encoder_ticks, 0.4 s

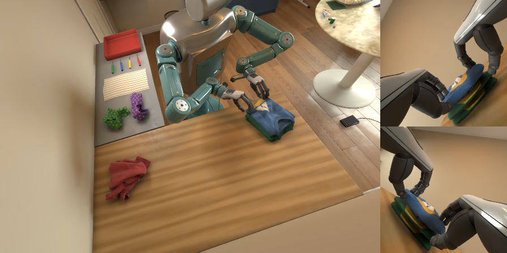R joints 95 30 -117 136 -24 -98 103, 515 -56 63, 73 14 -67, 64 18 74, 35, tips 15 18 125, 21 68 126, 4 68 125. L joints 79 35 -101 136 -31 -92 89, 516 58 63, 74 -13 -66, -64 17 -75, 15, tips 15 -34 124, 21 -65 125, 4 -63 125. Torso joints 149. Base. Camera 858 -570 818, -49 25 -83, 60 79 -12
3132,2395,717,3600,1774,930,3218,35,15,18,125,21,68,126,4,68,125,2949,2449,894,3598,1699,1005,3064,15,15,-34,124,21,-65,125,4,-63,125,149,0,0,2048

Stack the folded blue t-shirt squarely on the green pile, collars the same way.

3174,2419,829,3665,2008,951,3186,28,15,25,124,21,69,125,4,68,125,2989,2449,1004,3665,1951,970,3026,26,15,-26,125,21,-68,125,4,-68,125,151,0,0,2048
